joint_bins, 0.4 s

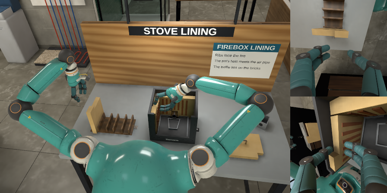R joints 127 76 -90 117 135 -44 144, 430 -24 191, 0 70 -71, 0 -71 -70, 28, tips 0 -23 145, 12 22 146, -12 22 146. L joints 149 102 -97 106 -62 110 -143, 385 379 267, 1 0 -100, -100 0 -1, 43, tips 0 31 145, 12 -30 146, -12 -30 146. Torso joints 424. Base. Camera -442 -158 1038, 73 17 -66, 17 -98 -7

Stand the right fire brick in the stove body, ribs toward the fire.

132 127 128 126 128 122 131 59 128 128 128 128 128 128 128 128 128 125 126 127 128 128 125 150 88 128 128 128 128 128 128 128 128 128 128 128 128 128
